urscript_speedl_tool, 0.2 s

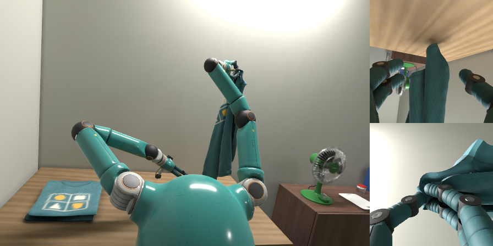R 273 -75 1313, 67 2 74, 0 100 -2, 0, tips 0 -14 144, 12 -1 145, -12 -1 144. L 40 487 1161, 64 58 50, -62 1 78, 75, tips 0 47 145, 12 -45 147, -12 -45 147. Base. Camera 669, 3 18 98, 99 -14 0

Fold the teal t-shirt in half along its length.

speedl(in_tool([0.000, 0.000, 0.000, 0.01, 0.02, 0.01]), a=5) # right
rq_move(255) # right
set_thumb([0.000, 0.000, 0.000]) # right
set_index([0.000, 0.000, 0.000]) # right
set_middle([0.000, 0.000, 0.000]) # right
speedl(in_tool([-0.043, -0.060, 0.075, -0.17, 0.01, -0.11]), a=5) # left
rq_move(103) # left
set_thumb([0.000, 0.000, 0.000]) # left
set_index([0.000, 0.000, 0.000]) # left
set_middle([0.000, 0.000, 0.000]) # left
set_base([0.000, 0.000, 0.00])
